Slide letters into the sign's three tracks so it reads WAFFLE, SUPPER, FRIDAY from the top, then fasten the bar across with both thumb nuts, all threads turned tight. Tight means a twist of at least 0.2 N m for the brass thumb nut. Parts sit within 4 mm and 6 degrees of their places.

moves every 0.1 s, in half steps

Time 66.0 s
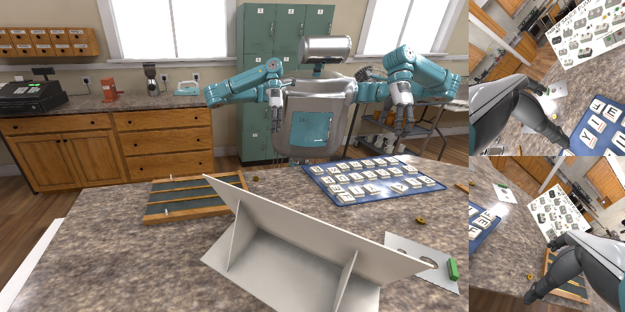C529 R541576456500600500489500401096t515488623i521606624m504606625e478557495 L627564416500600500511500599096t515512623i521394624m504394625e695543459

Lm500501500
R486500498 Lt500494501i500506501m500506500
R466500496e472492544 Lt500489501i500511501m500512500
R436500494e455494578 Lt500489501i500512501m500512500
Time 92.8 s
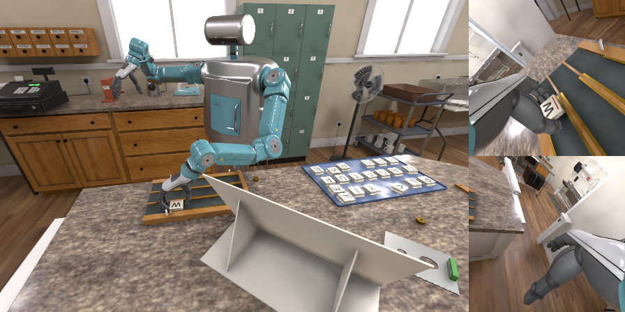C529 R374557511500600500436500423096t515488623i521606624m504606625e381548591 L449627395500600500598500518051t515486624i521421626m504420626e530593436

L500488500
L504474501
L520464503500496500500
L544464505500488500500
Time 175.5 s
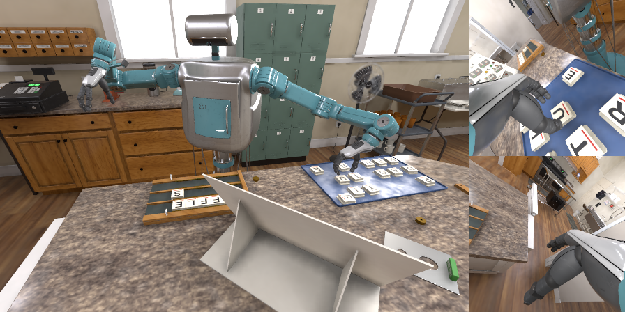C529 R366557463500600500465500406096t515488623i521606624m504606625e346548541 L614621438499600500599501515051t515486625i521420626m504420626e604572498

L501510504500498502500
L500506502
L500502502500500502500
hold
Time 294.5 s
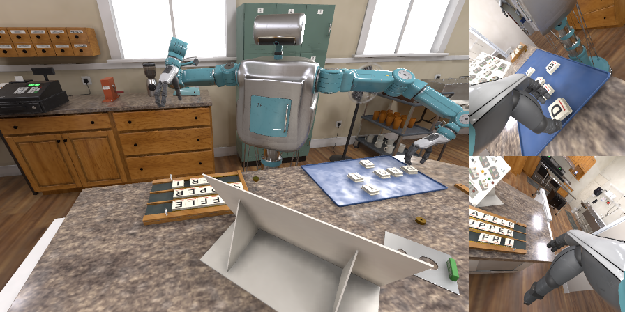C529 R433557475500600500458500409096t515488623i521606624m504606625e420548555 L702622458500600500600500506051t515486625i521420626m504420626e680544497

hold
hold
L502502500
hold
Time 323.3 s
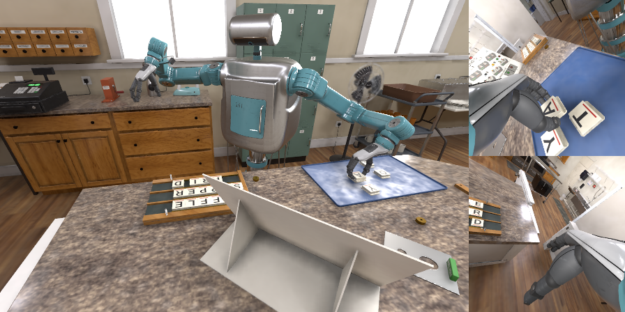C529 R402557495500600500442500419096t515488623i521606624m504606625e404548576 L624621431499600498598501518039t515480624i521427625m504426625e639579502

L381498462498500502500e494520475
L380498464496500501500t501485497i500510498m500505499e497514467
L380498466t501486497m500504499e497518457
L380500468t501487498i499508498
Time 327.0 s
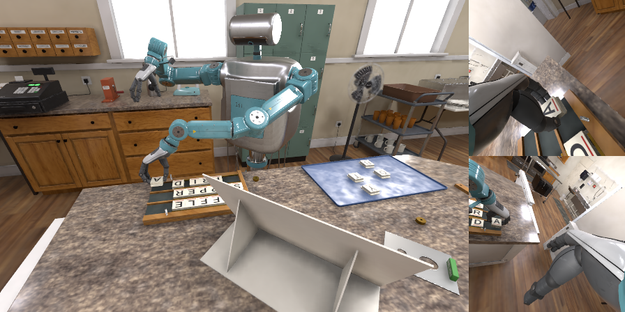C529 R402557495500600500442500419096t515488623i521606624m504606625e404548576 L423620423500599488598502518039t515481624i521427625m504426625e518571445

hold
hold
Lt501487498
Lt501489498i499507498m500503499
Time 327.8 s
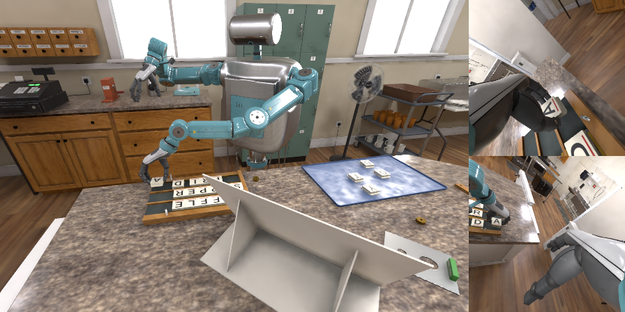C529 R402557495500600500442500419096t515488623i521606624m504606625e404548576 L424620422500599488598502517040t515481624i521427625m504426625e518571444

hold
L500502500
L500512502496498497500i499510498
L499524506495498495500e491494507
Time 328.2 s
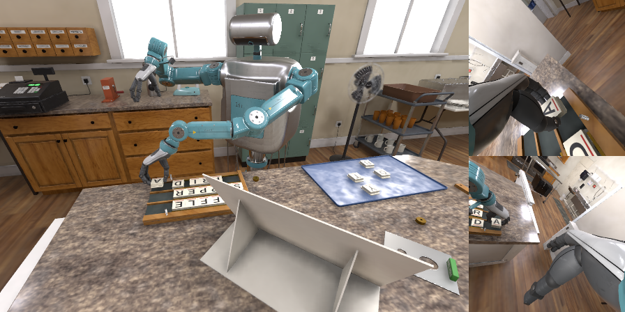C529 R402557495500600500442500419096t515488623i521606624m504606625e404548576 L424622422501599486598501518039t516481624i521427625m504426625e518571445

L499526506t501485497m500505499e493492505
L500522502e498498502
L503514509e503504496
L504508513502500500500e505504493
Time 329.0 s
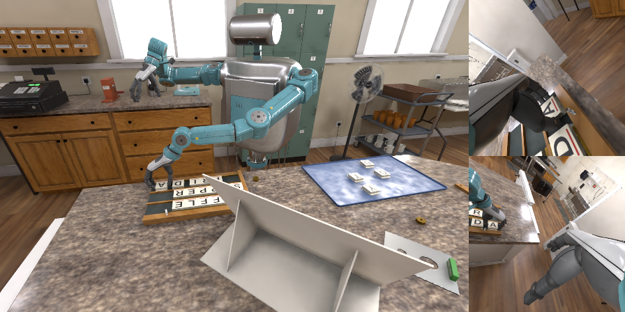C529 R402557495500600500442500419096t515488623i521606624m504606625e404548576 L426627424500600496598500518039t514481624i520427625m504426625e521571441

L534502502e540510464
L540502505t501489498i500507499m500503499e547512463
L546502504504502501500t500496500i500503500m500501500
L548500504506502499500t499500500i500499500m500499500
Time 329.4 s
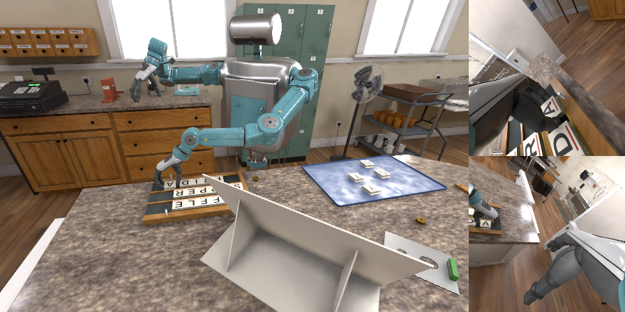C529 R402557495500600500442500419096t515488623i521606624m504606625e404548576 L436627425500600499598501518041t515481624i521426625m504426625e530574433

L542500503504502499500t500501500i500499500m500499500
L534500502t500502500i500498500m500498500
L526498502t500503500i500498500m500498500
L516498503t500504500i500496500m500496500
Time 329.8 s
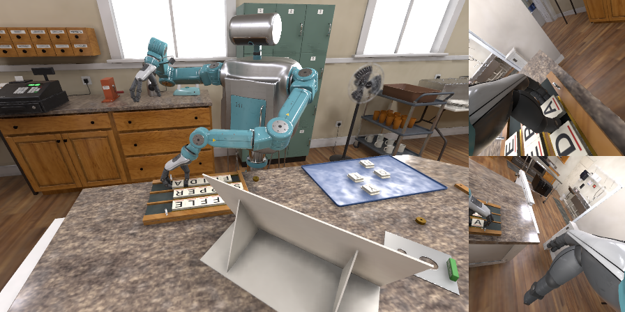C529 R402557495500600500442500419096t515488623i521606624m504606625e404548576 L443627426500600500598500517046t515484624i521423625m504423625e538576429

L508498501i500498500m500497500
hold
hold
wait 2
Le499508506
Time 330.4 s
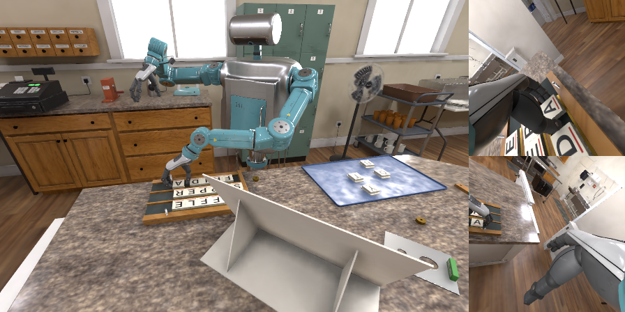C529 R402557495500600500442500419096t515488623i521606624m504606625e404548576 L443627426500600500599500517050t515486624i521422625m504421625e539576428

L498500500e499526518
Li500499500e497540528
Le496542534
Le494540537
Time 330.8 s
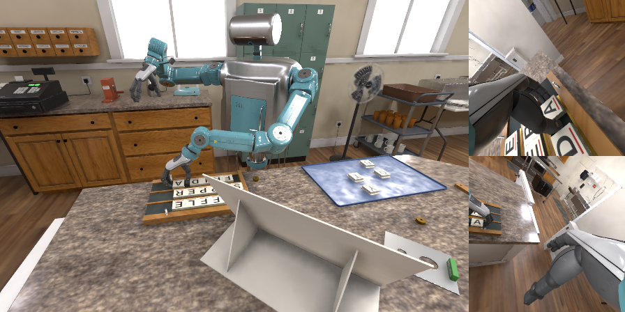C529 R402557495500600500442500419096t515488623i521606624m504606625e404548576 L443627426500600500599500517051t515486624i521421625m504421625e539583434

L500500500t500499500e492536539
Le489534541
Le487530540
L500500500
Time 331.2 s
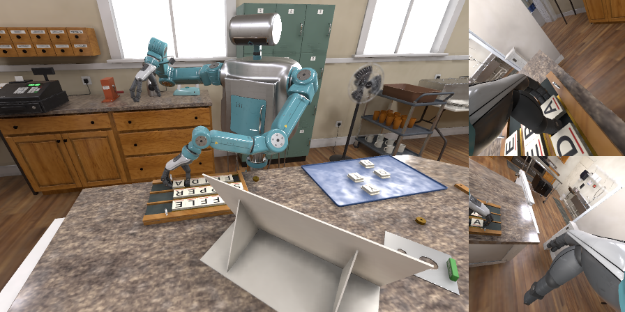C529 R402557495500600500442500419096t515488623i521606624m504606625e404548576 L443627426500600500599500517050t515486624i521421625m504421625e536590442

hold
hold
hold
L500498500t500501500
L500488500i500499500m500499500
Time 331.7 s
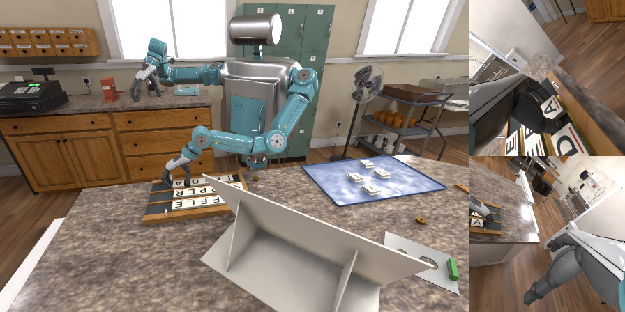C529 R402557495500600500442500419096t515488623i521606624m504606625e404548576 L443627426500600500599500517050t515486624i521421625m504421625e536591443

L502476500
L518466501
L539464498
L573478498500498500500e567520477
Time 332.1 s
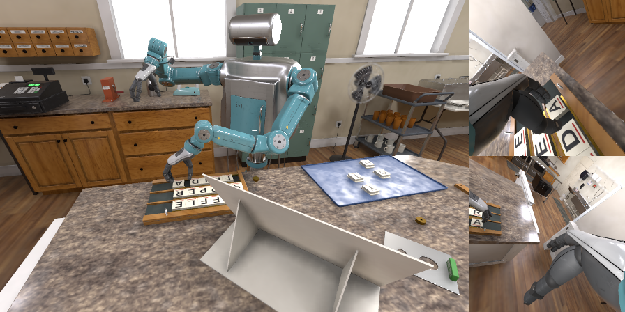C529 R402557495500600500442500419096t515488623i521606624m504606625e404548576 L447620426500600500599500517051t515486624i521420625m504420625e539591441

L602494498e599522466
L618502499e615522468
L622504500502498500500e616520483
L620504499
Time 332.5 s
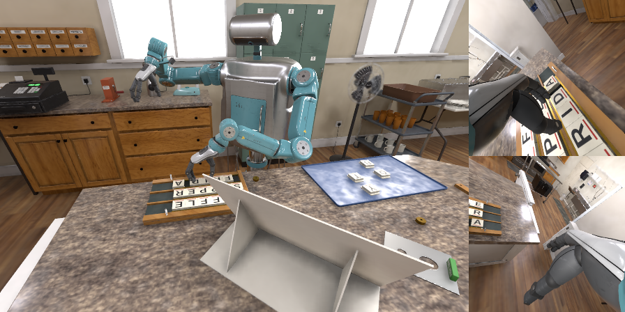C529 R402557495500600500442500419096t515488623i521606624m504606625e404548576 L471619425499600499598501519052t515486624i521420625m504420625e562596435

L620504499
L622504498
L622504498
L622504498502498498500
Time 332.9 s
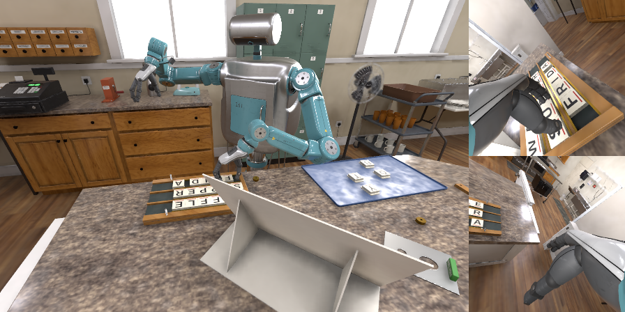C529 R402557495500600500442500419096t515488623i521606624m504606625e404548576 L497620425499600499598501519052t515486624i521420625m504420625e588596435

L620504499
L620504499500498500500
L618504497500498500500e635412520
L608502497
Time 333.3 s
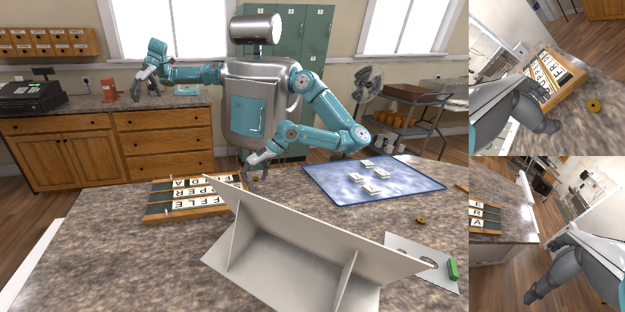C529 R402557495500600500442500419096t515488623i521606624m504606625e404548576 L519620424498600499598502521052t515486624i521420625m504420625e617584440

L593502499
L581502499500498498500
L561502498e540366488
L543502497500498500500e504342462
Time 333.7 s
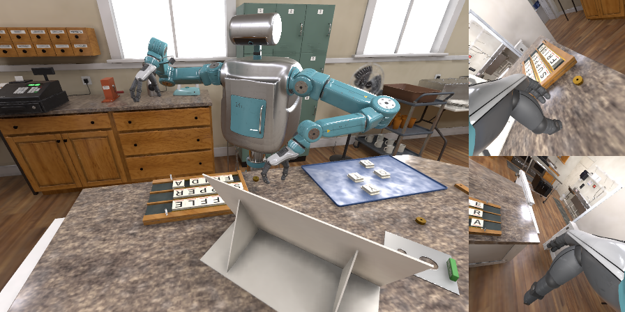C529 R402557495500600500442500419096t515488623i521606624m504606625e404548576 L539621424499600499598501522052t515486624i521420625m504420625e633556440

L533502499500500500500e475342453
L534500502
L536500502
L537498498
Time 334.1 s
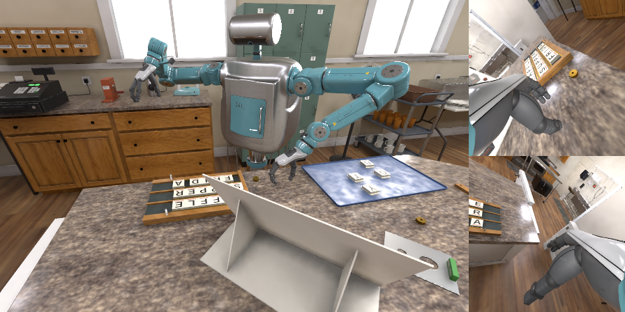C529 R402557495500600500442500419096t515488623i521606624m504606625e404548576 L547621424499600499598501522052t515486624i521420625m504420625e629530435

L553502499
L579502499
L602502498502498500500
L613502500
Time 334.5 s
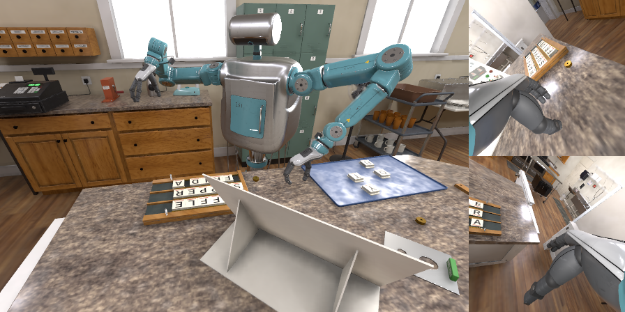C529 R402557495500600500442500419096t515488623i521606624m504606625e404548576 L560621423498600499598502522052t515486624i521420625m504420625e630518440

L620504499500498500500
L620504499
L620506499500498498500
L620504499
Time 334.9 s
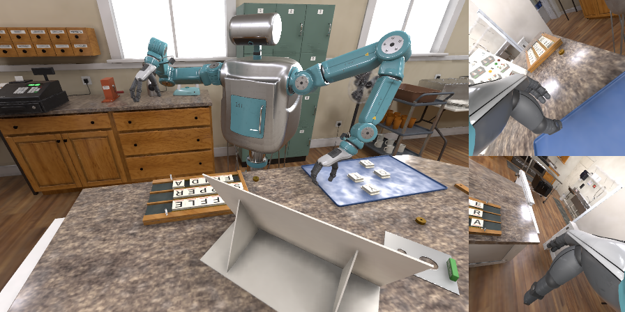C529 R402557495500600500442500419096t515488623i521606624m504606625e404548576 L585621422498600499597503523052t515486624i521420625m504420625e631509448

L620504499
L620504499502498500500
L620504499
L620504499500498498500
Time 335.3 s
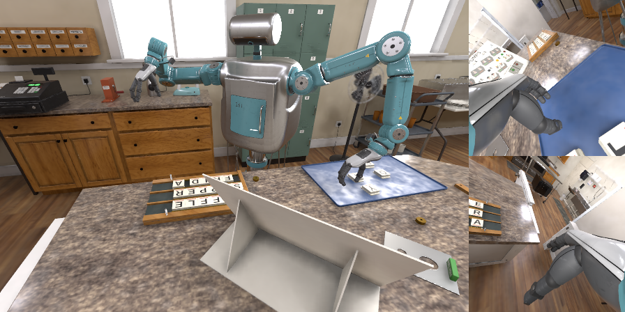C529 R402557495500600500442500419096t515488623i521606624m504606625e404548576 L611622422497600500597503525052t515486624i521420625m504420625e632509448

L610504498
L585502498
L557502499
L526500500
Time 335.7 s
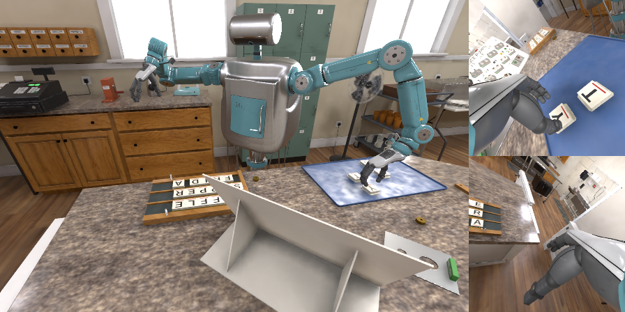C529 R402557495500600500442500419096t515488623i521606624m504606625e404548576 L634622421498600500597502525052t515486624i521420625m504420625e634514448

hold
hold
hold
hold
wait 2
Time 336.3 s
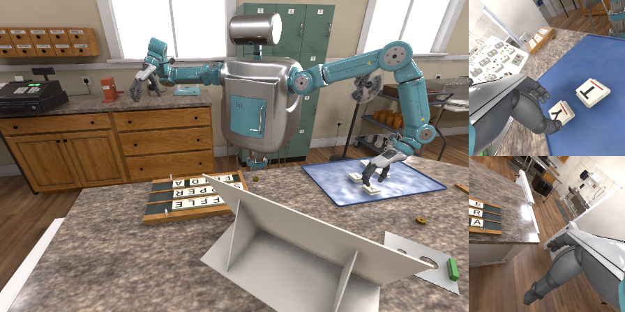C529 R402557495500600500442500419096t515488623i521606624m504606625e404548576 L634622422498600500597502525052t515486624i521420625m504420625e634514448

L500516498
L500530498500498502500
L500536498
L500532500500500500500t500497500i500503500m500503500
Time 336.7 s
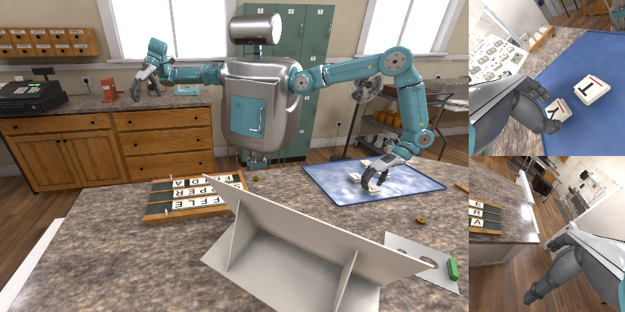C529 R402557495500600500442500419096t515488623i521606624m504606625e404548576 L634627421497600499597503526052t515486624i521420625m504420625e635519447

L500524502t500495500i500505500m500505500
L500516500t500495500i500505500m500505500
L500508500t500495500i500505500m500505500
Lt500497500i500502500m500501500
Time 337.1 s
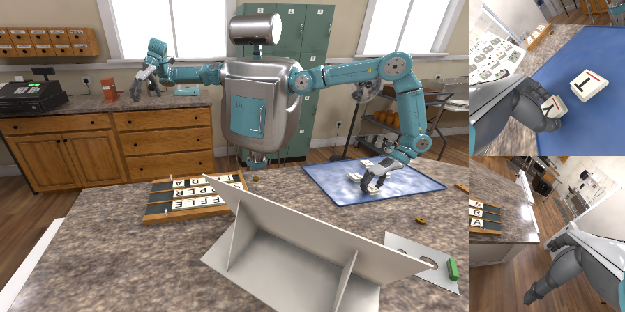C529 R402557495500600500442500419096t515488623i521606624m504606625e404548576 L634631421498600500597502526042t515482625i521426626m504425625e636522446

L500504500t501485497i500509498m500504498
L500502500t502473493i500517496m500508497
L498490500t502471492i500518496m500509498
L496476499t502473493m500509498
L486462500t502476494i499516496
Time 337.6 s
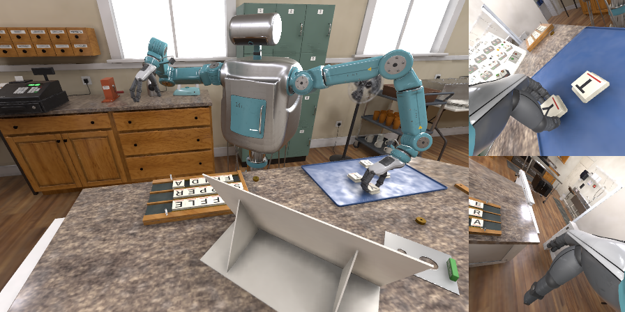C529 R402557495500600500442500419096t515488623i521606624m504606625e404548576 L634629421498600500597502526038t515480624i521427625m504426625e635519446

L469456501t502479495i499514497m500508498
L433468499t502483497i499511498m500506499
L401484500498502500500t501486497i500509498m501505499
L383492499t501488498i500508499m501504499
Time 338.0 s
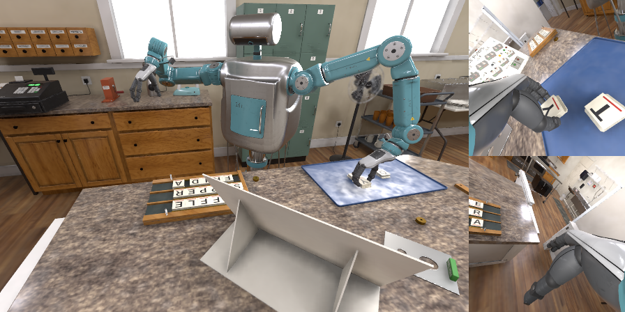C529 R402557495500600500442500419096t515488623i521606624m504606625e404548576 L621622421498600499597502525039t515480624i521427625m504426625e632510448

L377496498498502502500t501489498i500507499
L374498500498502502500
L376496500t500490498m500504499
L376496500498500500500t500489498
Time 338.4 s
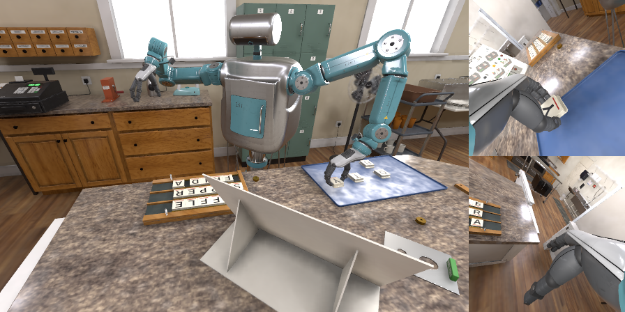C529 R402557495500600500442500419096t515488623i521606624m504606625e404548576 L594622421498600498597502524040t516481624i521427625m504426625e631508448

L374496500498502500500
L374496500498502502500t501487498i500508498
L376496500498502502500t501486498i500509498m500505499
L377496498
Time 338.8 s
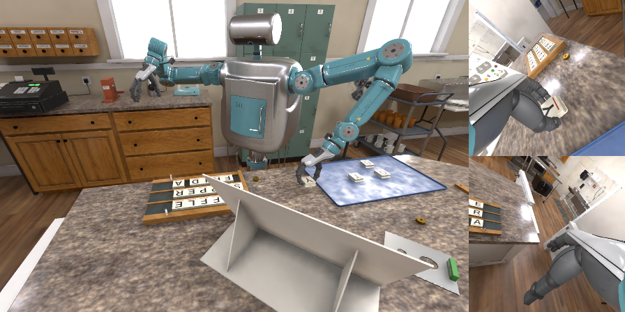C529 R402557495500600500442500419096t515488623i521606624m504606625e404548576 L570621422499600496597502523039t515481624i521427625m504426625e632517443

L377498498496502499500
L387498496
L403496496
L408496495498500502500e491690505
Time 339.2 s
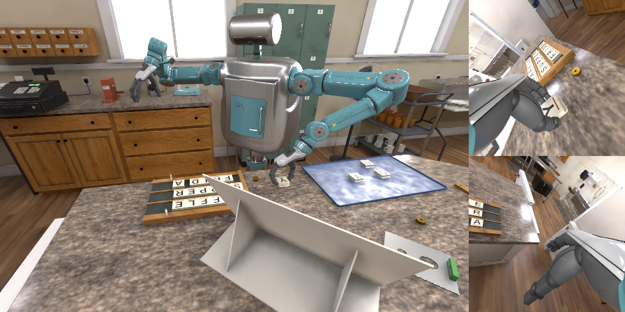C529 R402557495500600500442500419096t515488623i521606624m504606625e404548576 L543621422499600495598502522039t515481624i521427625m504426625e632543437

L395498497t501487498i499508499m500504499e448696497
L379496498496502501500t501488498i499507499
L374498500
L374498502496502499500
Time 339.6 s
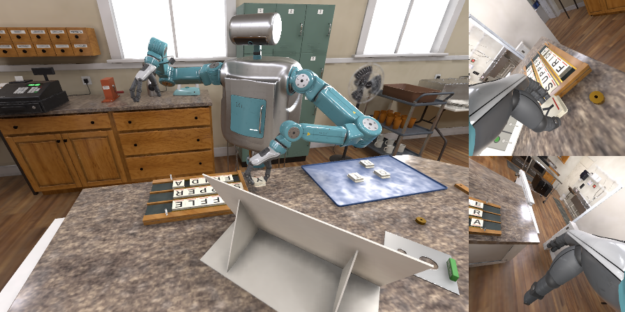C529 R402557495500600500442500419096t515488623i521606624m504606625e404548576 L519620421499600494598502522040t515481624i521427625m504426625e614580435

L374498502t501489498
L374498500
L374498500498502502500
L374498500
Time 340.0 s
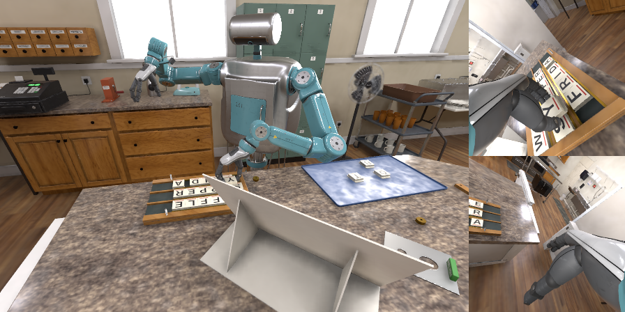C529 R402557495500600500442500419096t515488623i521606624m504606625e404548576 L491620422500600492598502520040t516481624i521427625m504426625e585592431

L376500500496502501500
L376500500
L374500500t501488498
L374500500498500502500e383472509
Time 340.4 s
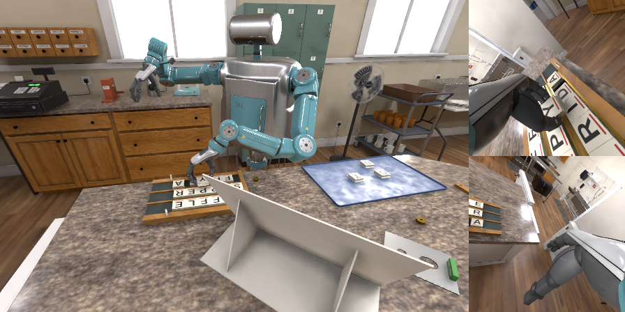C529 R402557495500600500442500419096t515488623i521606624m504606625e404548576 L464620422500600490598502519040t516481624i521427625m504426625e557592432

L376502500e387460512
L379502496498500502500
L383502499498502502500e392444529
L389502500498502502500e398426528
